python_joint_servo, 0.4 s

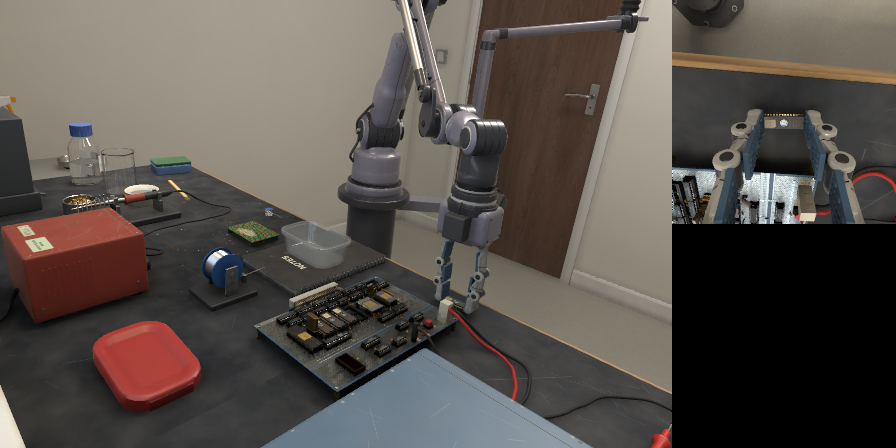R joints -14 27 133 0 90 55, 439 113 882, 0 1 -100, 66 75 1, 37. Camera 1088 -69 1237, -93 -1 -37, -4 100 6
arm.servo_j([-0.249, 0.477, 2.328, 0.007, 1.569, 0.968])
arm.gripper.move(0.037)

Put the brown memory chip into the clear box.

arm.gripper.move(0.031)
